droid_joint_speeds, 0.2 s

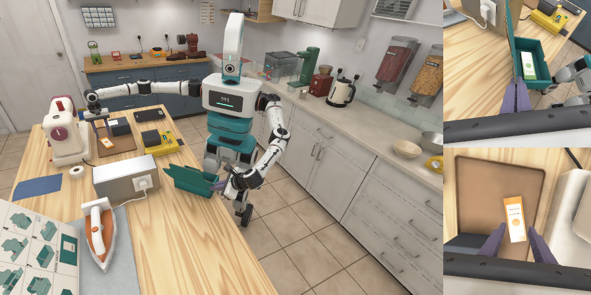R joints 88 69 -84 40 87 -92 -79, 431 -688 67, 0 0 -100, 76 -65 0, 55. L joints 84 24 -82 35 129 -93 -68, 585 131 110, -21 -71 -68, -94 -3 33, 2. Torso joints 396. Base. Camera 1253 421 874, -75 -29 -59, -39 92 4

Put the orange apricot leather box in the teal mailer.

[-0.19, 0.06, 0.03, 0.15, 0.07, 0.14, -0.61, 0.57, 0.00, 0.00, 0.00, 0.00, 0.00, 0.00, 0.00, 1.00, 0.000, 0.000, 0.000, 0.00]
